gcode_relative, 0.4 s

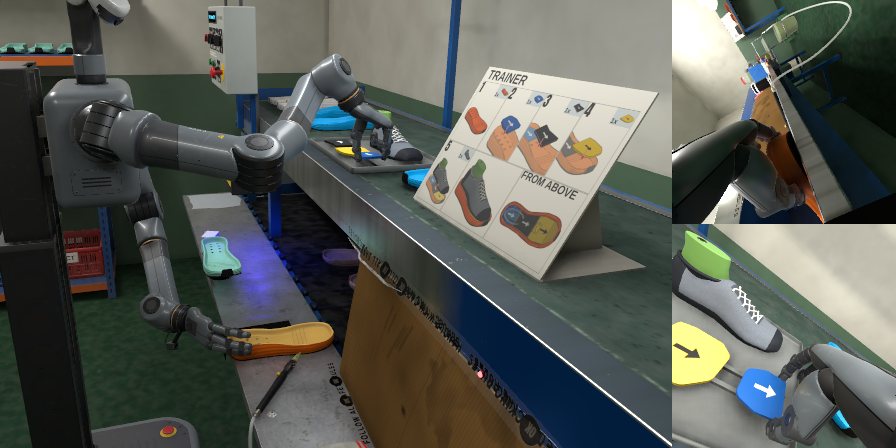R 670 -120 431, 1 1 -100, 99 -14 1, 32, tips 14 11 123, 26 75 125, 6 44 69, -13 41 61. L 326 -194 33, 98 -7 -17, 5 99 -11, 83, tips 21 -16 124, 29 -104 124, 6 -127 120, -20 -124 114. Base. Camera 121 -1433 751, 31 89 -33, 95 -32 2

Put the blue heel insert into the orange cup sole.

T1 G91 G1 X-74.2 Y-3.6 Z15.7 A-1.5 B-1.1 C6.5 S17.3
T1 M100 (index) 0.1 -0.9 -0.5
T1 M100 (middle) 0.0 0.1 -4.4
T1 M100 (ring) -0.1 1.1 -4.2
T2 G91 G1 X0.0 Y0.0 Z0.0 A0.0 B0.0 C0.0 S67.9
